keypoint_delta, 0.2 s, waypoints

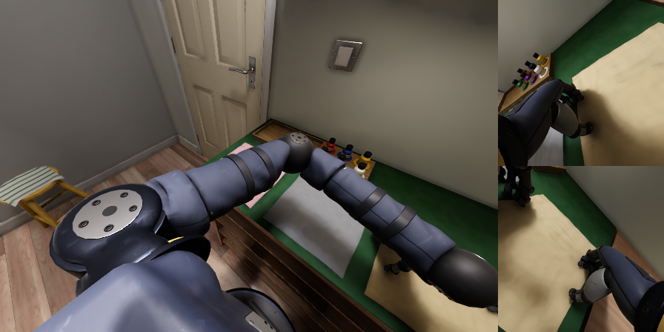R 524 475 0, 0 100 0, 48 0 88, 52, tips 15 13 125, 21 80 125, 4 82 125, -12 80 122, -27 83 111. L 369 475 137, 0 100 0, -53 0 -85, 53, tips 15 -13 124, 21 -80 125, 4 -83 125, -13 -80 122, -28 -82 109. Base. Camera 490, 0 72 70, 100 0 0

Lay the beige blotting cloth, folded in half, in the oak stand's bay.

R498501497505500507496500493t500504500i500495500m500495500r500495500l499503499 L498501497505500504496501491t500496500i500505500m500505500r500505500l500504500 B500500500
